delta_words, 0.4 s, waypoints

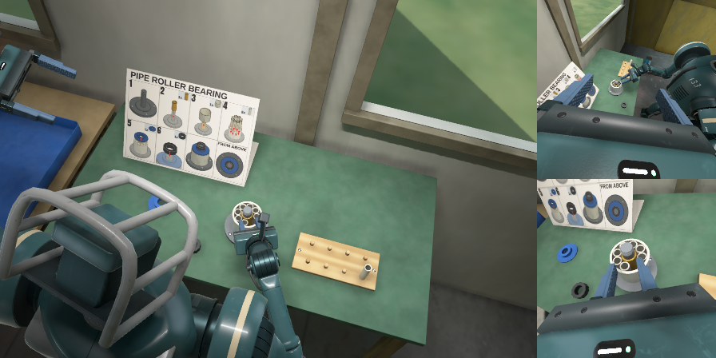R 25 1139 605, -17 56 81, 98 1 20, 34. L -375 700 650, 91 40 -9, -13 8 -99, 110. Base. Camera 1262, 6 83 55, 100 -7 0

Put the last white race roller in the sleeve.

R right 138 up 3 near 50 cw 18 open 1 L right 0 B500500500
